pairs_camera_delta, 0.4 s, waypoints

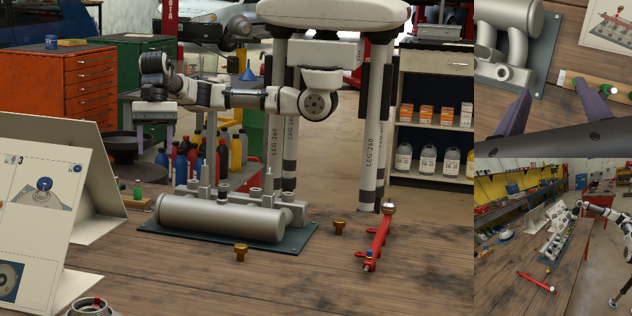R -203 -18 1786, 3 98 -20, -99 0 -14, 59. Base. Camera 575, 4 -97 -24

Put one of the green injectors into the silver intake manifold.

position x=+0 y=-1 z=+1 rotation rx=-0.1 ry=+0.0 rz=+0.1 | base forward=+34 left=-10 turn_left=-1.5
